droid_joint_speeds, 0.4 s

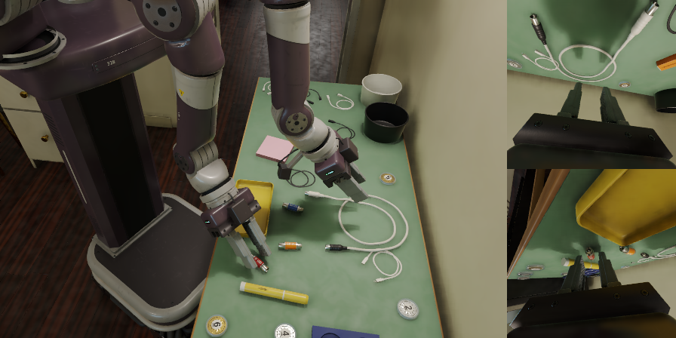R joints -23 60 47 80 27 -51 5, 472 -98 26, 69 -9 -72, 13 99 1, 28. L joints -21 71 6 91 67 -34 -17, 557 124 83, 54 35 -76, -54 84 1, 36. Torso joints 747. Base. Camera 725 -437 660, -44 57 -69, 79 61 0

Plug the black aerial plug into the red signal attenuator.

[0.00, 0.05, -0.01, -0.04, 0.00, 0.00, 0.00, 0.70, 0.00, 0.00, 0.00, 0.00, 0.00, 0.00, 0.00, 0.62, 0.000, 0.000, 0.000, 0.000]
